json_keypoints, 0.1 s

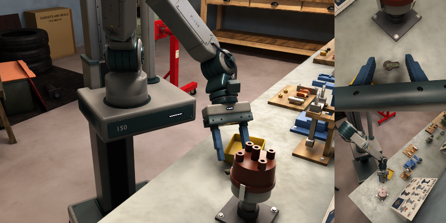R 547 73 67, 59 -16 -79, -26 -96 0, 55. Camera 1053 -388 490, -79 44 -42, 48 88 0
{"arm": {"points": [476.5, 92.1, 162.5, 556.7, 108.8, 67.1, 536.8, 36.2, 67.3]}}

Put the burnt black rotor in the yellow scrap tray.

{"arm": {"points": [477.4, 91.6, 143.4, 557.6, 108.4, 48.0, 537.7, 35.8, 48.2]}}
